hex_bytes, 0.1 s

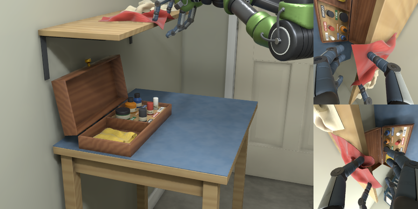R 51 174 1476, -74 66 12, 60 73 -34, 52, tips 0 -12 146, 12 57 147, -12 57 147. L 7 174 1358, -68 66 32, -68 -73 8, 52, tips 0 12 146, 12 -58 147, -12 -57 147. Base. Camera 559, 0 33 94, 100 0 0

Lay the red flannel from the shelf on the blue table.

80080080080080080097F8008008008008008008008008008008008007D07F880597C800800800800800800800800800800800800
